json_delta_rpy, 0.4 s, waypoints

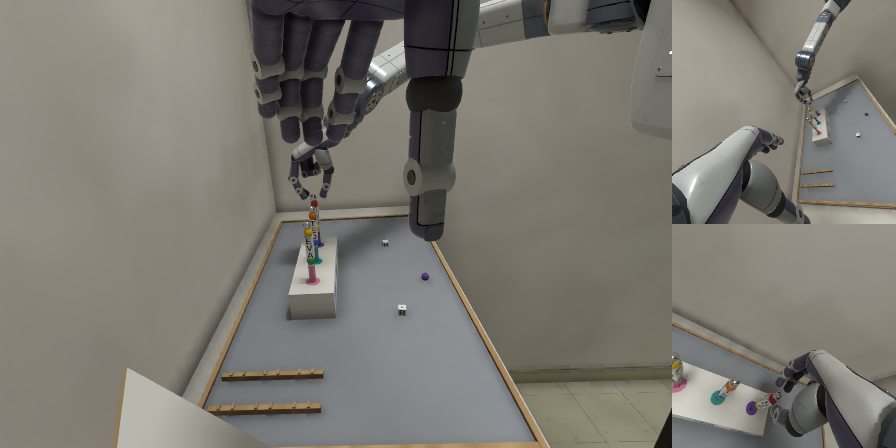R 560 -336 193, 0 1 -100, 98 -22 -1, 24, tips 14 27 124, 24 66 125, 6 67 125, -10 40 65, -21 39 58. L 479 151 363, 11 -23 -97, -40 88 -26, 96, tips 15 12 123, 21 -106 124, 4 -106 125, -13 -107 122, -28 -104 102. Base. Camera 493 349 408, 3 -92 -39, -100 -1 -7

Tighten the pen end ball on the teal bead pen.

{"right": {"position": {"x": 0.7, "y": 38.6, "z": 21.4}, "rotation": {"roll": -0.4, "pitch": -0.2, "yaw": -0.8}, "grip": 0.26, "thumb": {"thumb_x": 0.6, "thumb_y": 0.0, "thumb_z": 0.0}, "index": {"index_x": 0.0, "index_y": -0.1, "index_z": 0.0}, "middle": {"middle_x": 0.0, "middle_y": 0.0, "middle_z": -0.3}, "ring": {"ring_x": 0.0, "ring_y": 0.0, "ring_z": 1.4}, "little": {"little_x": 0.1, "little_y": 0.4, "little_z": 1.5}}, "left": {"position": {"x": 0.0, "y": 0.1, "z": 0.4}}, "base": {"forward": 0.0, "left": 0.6, "turn_left": 0.0}}
